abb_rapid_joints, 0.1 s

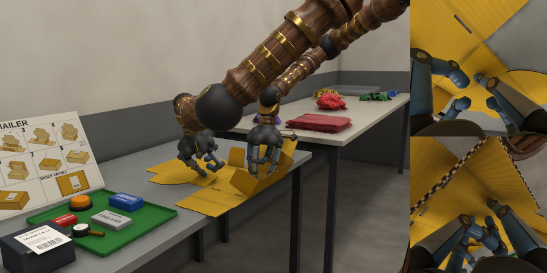R joints 39 69 -123 110 58 -57 -6, 497 -39 810, 1 21 -98, 0 98 21, 0, tips 0 33 123, 32 6 189, -1 35 190, -30 4 189. L joints 42 47 -89 85 61 -74 -50, 670 77 812, 0 -33 -94, 1 94 -33, 13, tips 0 -2 178, 34 0 132, 0 -34 132, -35 0 132. Torso joints 457. Base. Camera -123 1105 1255, 59 -77 -23, -80 -60 -2
T_ROB_R: MoveAbsJ [38.9,69.2,-123.2,110.4,57.7,-57.0,-6.2], vmax, fine, tool0;
T_ROB_R: g_MoveTo 0.0;
T_ROB_R: Set_thumb [0.0,33.0,123.2];
T_ROB_R: Set_index [31.7,6.1,189.1];
T_ROB_R: Set_middle [-0.7,35.3,190.1];
T_ROB_R: Set_ring [-30.0,3.9,189.3];
T_ROB_L: MoveAbsJ [42.4,46.6,-89.1,84.7,61.5,-73.9,-49.9], vmax, fine, tool0;
T_ROB_L: g_MoveTo 12.6;
T_ROB_L: Set_thumb [0.0,-2.2,177.6];
T_ROB_L: Set_index [34.0,0.1,131.9];
T_ROB_L: Set_middle [0.0,-34.4,131.8];
T_ROB_L: Set_ring [-34.6,0.1,131.8];
Set_torso [456.7];
Set_base [0.0,0.0,0.0];

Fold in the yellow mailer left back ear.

T_ROB_R: MoveAbsJ [38.4,68.5,-123.6,109.2,57.9,-56.6,-6.7], vmax, fine, tool0;
T_ROB_R: Set_thumb [0.0,34.5,122.5];
T_ROB_R: Set_index [32.0,4.8,188.8];
T_ROB_R: Set_middle [-0.7,32.2,189.9];
T_ROB_R: Set_ring [-31.8,3.2,189.8];
T_ROB_L: MoveAbsJ [43.5,47.4,-88.5,87.3,61.8,-75.7,-48.9], vmax, fine, tool0;
T_ROB_L: g_MoveTo 14.0;
T_ROB_L: Set_thumb [0.0,-0.9,177.8];
T_ROB_L: Set_index [34.1,0.1,131.8];
T_ROB_L: Set_middle [0.0,-34.6,132.6];
T_ROB_L: Set_ring [-34.7,0.0,131.7];
Set_torso [455.9];
